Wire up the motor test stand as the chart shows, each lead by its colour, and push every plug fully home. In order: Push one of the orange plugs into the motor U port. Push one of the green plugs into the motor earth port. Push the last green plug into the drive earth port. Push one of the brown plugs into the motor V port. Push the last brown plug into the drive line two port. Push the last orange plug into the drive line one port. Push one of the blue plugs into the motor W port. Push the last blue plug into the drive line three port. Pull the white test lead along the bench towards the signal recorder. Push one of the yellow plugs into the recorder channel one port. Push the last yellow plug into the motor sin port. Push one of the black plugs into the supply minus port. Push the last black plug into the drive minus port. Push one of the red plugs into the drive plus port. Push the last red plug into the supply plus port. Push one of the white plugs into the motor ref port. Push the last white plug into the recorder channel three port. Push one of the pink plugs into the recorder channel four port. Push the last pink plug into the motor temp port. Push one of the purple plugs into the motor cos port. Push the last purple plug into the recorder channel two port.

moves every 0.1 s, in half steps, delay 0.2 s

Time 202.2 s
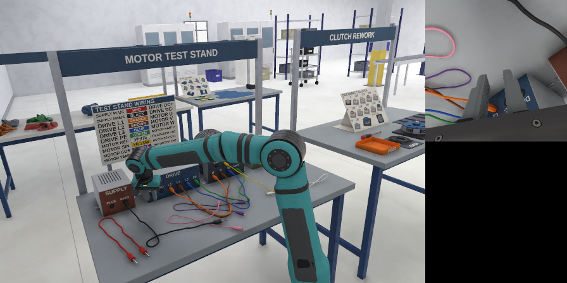C519 R426665526504593537401499513020

R633496462507568493500
R631496461507570493500
R631496461506570492500
R631498461506570492500
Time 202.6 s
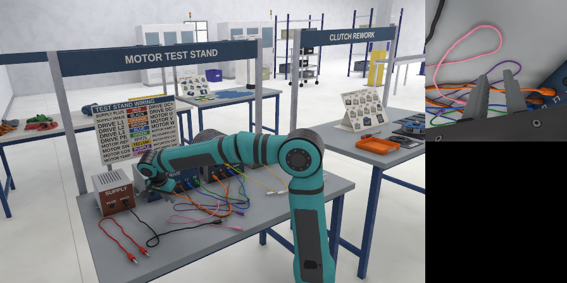C519 R447665520519591536413499549020

R631500461505568493500
R628502461503568492500
R624510462503568492500
R613522464502564490500
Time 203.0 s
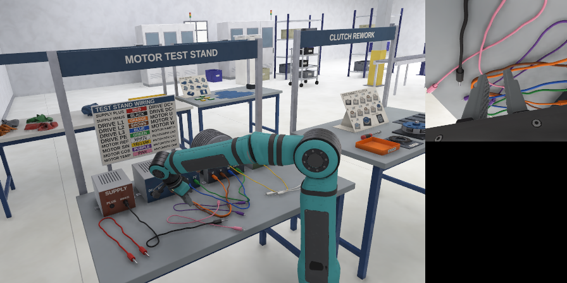C519 R468665513535589529438499578020

R590526471500554492500
R566526478502540493500
R539516487500524494500
hold
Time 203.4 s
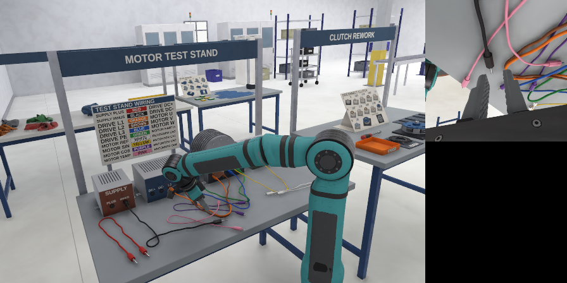C519 R485669508546587516468499595020

R507502496499504499500
hold
hold
R503498500
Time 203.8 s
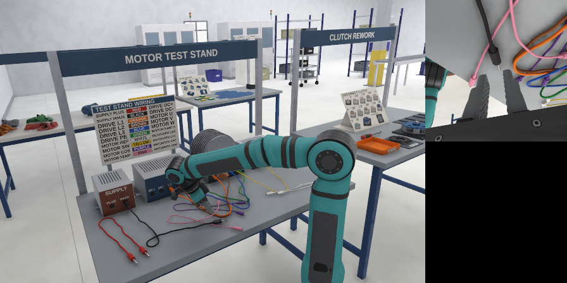C519 R488670507548587513475500597020

hold
hold
R501498501
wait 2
R503498500
hold
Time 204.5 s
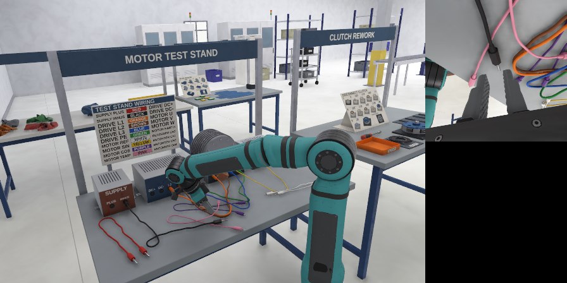C519 R488671507549587513475500597020

hold
R518508502
R534520508
R553538512
R560552513
R550558511
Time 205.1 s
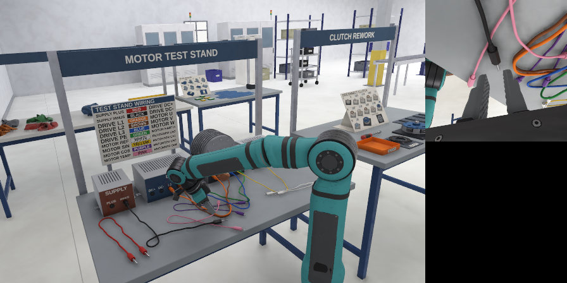C519 R490672508549587512475500597020

R534558508
R515546502
R506532500
hold
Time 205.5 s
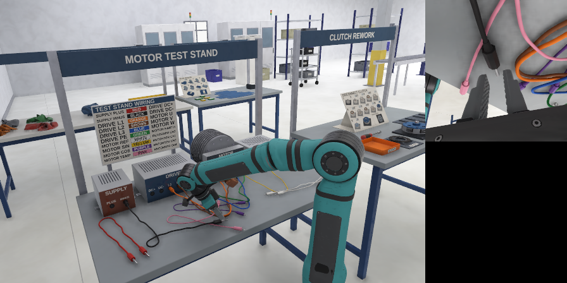C519 R498680509548587512475500597020

R501506499
hold
hold
hold
